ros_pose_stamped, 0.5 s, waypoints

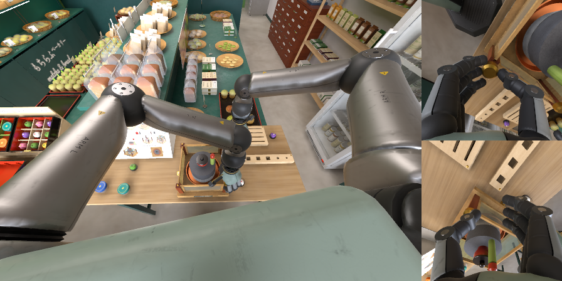R 486 -213 207, -2 -3 -100, -86 -51 3, 37, tips 0 -28 145, 23 26 146, 0 27 147, -23 26 147. L 299 -124 182, -5 0 -100, 94 35 -4, 24, tips 0 19 144, 23 -16 145, 0 -23 147, -23 -16 146. Base. Camera 125 -16 805, 54 -10 -83, -19 -98 0
right_pose: {position: {x: 0.4859, y: -0.2133, z: 0.2072}, orientation: {x: 0.869, y: -0.494, z: 0.000, w: 0.019}}
right_gripper: {position: 0.0366}
right_thumb: {thumb_x: 0.0000, thumb_y: -0.0277, thumb_z: 0.1451}
right_index: {index_x: 0.0230, index_y: 0.0257, index_z: 0.1465}
right_middle: {middle_x: 0.0000, middle_y: 0.0267, middle_z: 0.1466}
right_ring: {ring_x: -0.0230, ring_y: 0.0260, ring_z: 0.1466}
left_pose: {position: {x: 0.2991, y: -0.1243, z: 0.1817}, orientation: {x: -0.572, y: -0.820, z: 0.014, w: 0.019}}
left_gripper: {position: 0.0241}
left_thumb: {thumb_x: 0.0000, thumb_y: 0.0187, thumb_z: 0.1442}
left_index: {index_x: 0.0230, index_y: -0.0159, index_z: 0.1453}
left_middle: {middle_x: 0.0000, middle_y: -0.0231, middle_z: 0.1470}
left_ring: {ring_x: -0.0230, ring_y: -0.0159, ring_z: 0.1456}
base: {forward: 0.0000, left: 0.0000, turn_left: 0.000}

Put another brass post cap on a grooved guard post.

right_pose: {position: {x: 0.4859, y: -0.2134, z: 0.2072}, orientation: {x: 0.870, y: -0.493, z: 0.000, w: 0.020}}
right_gripper: {position: 0.0365}
right_thumb: {thumb_x: 0.0000, thumb_y: -0.0277, thumb_z: 0.1448}
right_middle: {middle_x: 0.0000, middle_y: 0.0263, middle_z: 0.1465}
right_ring: {ring_x: -0.0230, ring_y: 0.0258, ring_z: 0.1466}
left_pose: {position: {x: 0.3025, y: -0.1232, z: 0.1701}, orientation: {x: -0.572, y: -0.820, z: 0.013, w: 0.025}}
left_gripper: {position: 0.0096}
left_thumb: {thumb_x: 0.0000, thumb_y: 0.0139, thumb_z: 0.1427}
left_index: {index_x: 0.0230, index_y: -0.0163, index_z: 0.1453}
left_middle: {middle_x: 0.0000, middle_y: -0.0158, middle_z: 0.1449}
left_ring: {ring_x: -0.0230, ring_y: -0.0165, ring_z: 0.1457}
base: {forward: 0.0001, left: 0.0000, turn_left: 0.000}
